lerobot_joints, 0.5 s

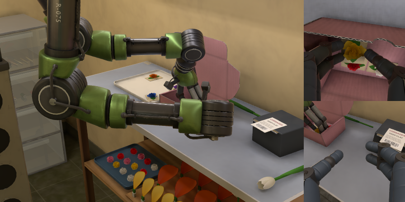R joints 41 -17 103 66 -109 -2, 428 -241 128, 81 43 -40, 50 -86 10, 37, tips 0 -27 145, 12 26 147, -12 26 147. L joints -34 20 69 -31 -100 -56, 531 -19 40, 13 -14 -98, 1 99 -14, 32, tips 0 25 146, 12 -25 147, -12 -24 147. Torso joints 715. Base. Camera -326 -1044 651, 52 76 -40, 81 -58 -4
{"right_j1.pos": 41.4, "right_j2.pos": -16.9, "right_j3.pos": 102.7, "right_j4.pos": 65.5, "right_j5.pos": -109.0, "right_j6.pos": -1.6, "right_grip.pos": 29, "right_thumb_x.pos": 0.0, "right_thumb_y.pos": -27.4, "right_thumb_z.pos": 145.5, "right_index_x.pos": 11.5, "right_index_y.pos": 26.5, "right_index_z.pos": 146.7, "right_middle_x.pos": -11.5, "right_middle_y.pos": 26.5, "right_middle_z.pos": 146.7, "left_j1.pos": -33.6, "left_j2.pos": 19.6, "left_j3.pos": 69.0, "left_j4.pos": -30.7, "left_j5.pos": -100.4, "left_j6.pos": -56.0, "left_grip.pos": 26, "left_thumb_x.pos": 0.0, "left_thumb_y.pos": 25.0, "left_thumb_z.pos": 145.6, "left_index_x.pos": 11.5, "left_index_y.pos": -25.3, "left_index_z.pos": 146.8, "left_middle_x.pos": -11.5, "left_middle_y.pos": -23.7, "left_middle_z.pos": 146.8, "t1.pos": 715.0, "forward.pos": 0.0, "left.pos": 0.0, "turn_left.pos": 0.0}

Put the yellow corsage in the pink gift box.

{"right_j1.pos": 41.4, "right_j2.pos": -16.9, "right_j3.pos": 102.6, "right_j4.pos": 65.6, "right_j5.pos": -109.0, "right_j6.pos": -1.6, "right_grip.pos": 29, "right_thumb_x.pos": 0.0, "right_thumb_y.pos": -28.0, "right_thumb_z.pos": 145.4, "right_index_x.pos": 11.5, "right_index_y.pos": 26.5, "right_index_z.pos": 146.1, "right_middle_x.pos": -11.5, "right_middle_y.pos": 26.5, "right_middle_z.pos": 146.1, "left_j1.pos": -33.6, "left_j2.pos": 19.9, "left_j3.pos": 66.1, "left_j4.pos": -30.4, "left_j5.pos": -98.0, "left_j6.pos": -54.5, "left_grip.pos": 30, "left_thumb_x.pos": 0.0, "left_thumb_y.pos": 27.3, "left_thumb_z.pos": 145.6, "left_index_x.pos": 11.5, "left_index_y.pos": -27.7, "left_index_z.pos": 146.9, "left_middle_x.pos": -11.5, "left_middle_y.pos": -25.8, "left_middle_z.pos": 146.9, "t1.pos": 715.0, "forward.pos": 0.0, "left.pos": 0.0, "turn_left.pos": 0.0}
